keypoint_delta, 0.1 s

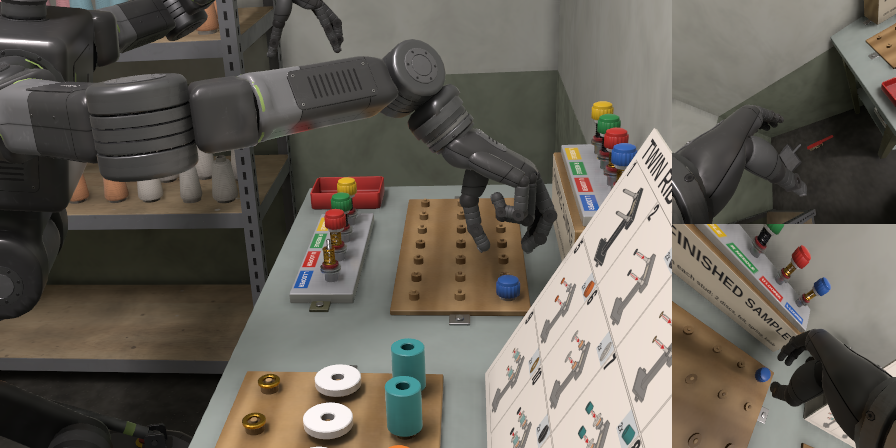R 168 425 929, 1 99 -15, 99 -3 -14, 35, tips 15 22 124, 23 71 125, 6 72 125, -10 40 65, -22 39 59. L -79 311 1562, 0 100 0, -99 0 -12, 96, tips 15 12 123, 21 -106 124, 4 -106 125, -13 -107 122, -28 -104 102. Base. Camera 508, -3 39 92, 100 7 0

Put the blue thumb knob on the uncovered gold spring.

R497521483500504531509503530t500499500i500500500m500501500r500500502l500500501 L500500500 B500500500
